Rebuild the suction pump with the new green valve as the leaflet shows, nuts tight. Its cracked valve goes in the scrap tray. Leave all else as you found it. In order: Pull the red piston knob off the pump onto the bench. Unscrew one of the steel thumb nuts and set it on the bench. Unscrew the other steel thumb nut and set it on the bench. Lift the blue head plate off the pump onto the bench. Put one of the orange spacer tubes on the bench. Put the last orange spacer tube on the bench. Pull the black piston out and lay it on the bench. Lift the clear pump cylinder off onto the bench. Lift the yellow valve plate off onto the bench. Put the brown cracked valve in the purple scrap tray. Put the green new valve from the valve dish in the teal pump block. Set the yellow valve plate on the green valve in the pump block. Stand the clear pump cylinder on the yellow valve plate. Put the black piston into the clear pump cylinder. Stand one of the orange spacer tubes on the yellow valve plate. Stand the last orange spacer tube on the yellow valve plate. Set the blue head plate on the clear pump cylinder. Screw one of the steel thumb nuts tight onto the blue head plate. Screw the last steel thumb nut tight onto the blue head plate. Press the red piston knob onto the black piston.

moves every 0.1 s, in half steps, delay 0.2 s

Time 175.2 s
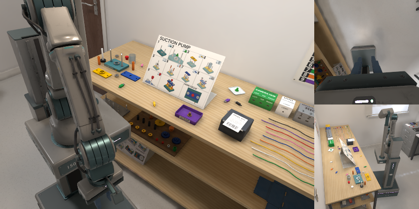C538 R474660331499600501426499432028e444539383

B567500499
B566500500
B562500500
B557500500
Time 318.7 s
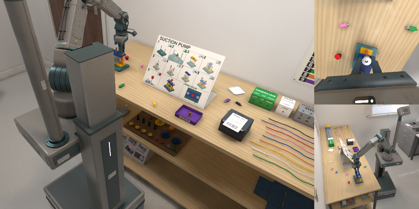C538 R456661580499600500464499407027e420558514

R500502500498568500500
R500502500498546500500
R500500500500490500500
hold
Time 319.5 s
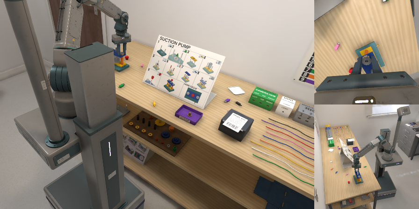C538 R456661580500600499416499446027e414559516

hold
hold
hold
hold
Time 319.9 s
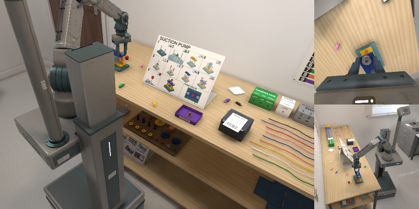C538 R456662580500600499416499446039e414559516

hold
R500464502500494500500
R502434511500486500500
R506450544500470500500
R511494581500456500505
R513542602500458502500
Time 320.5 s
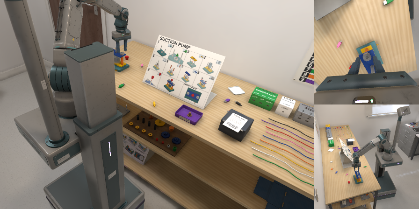C538 R456654581500600499419499441039e414557514

R514572600500466502500
R513586596500468500500
R511586592502470500500
R508572567502476500500
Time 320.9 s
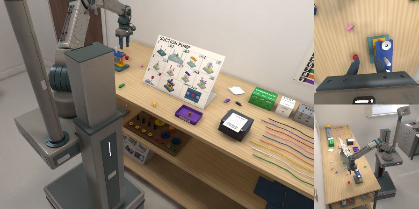C538 R459660600499600498439498421044e421572527

R505554538502484500500
R501532516502492500500
R501518506502496500500
hold
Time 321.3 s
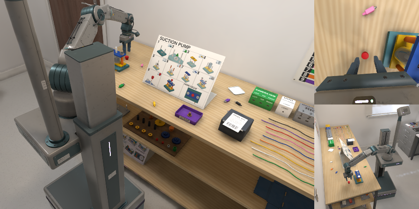C538 R461675614499600498455498411044e427592538

hold
hold
R500522500
R500542500
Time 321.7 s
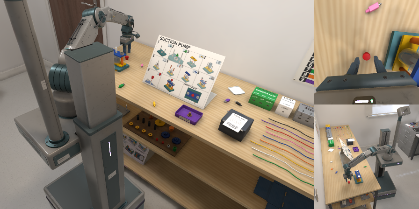C538 R461677615499600499456499410044e427593538

R500542500
R500528500
R500516500
R500508500
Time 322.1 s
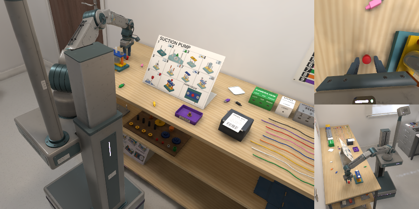C538 R461684615499600499456498410044e427596540

R500502500
R498500500
R498500502500500500460
R500500500500500500460
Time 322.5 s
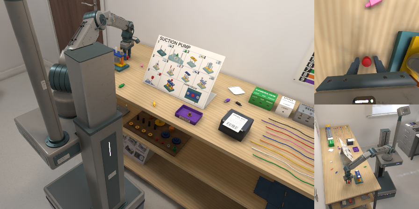C538 R461686615499600499456499410044e427598540

R500500500500500500471
hold
R500500500
hold
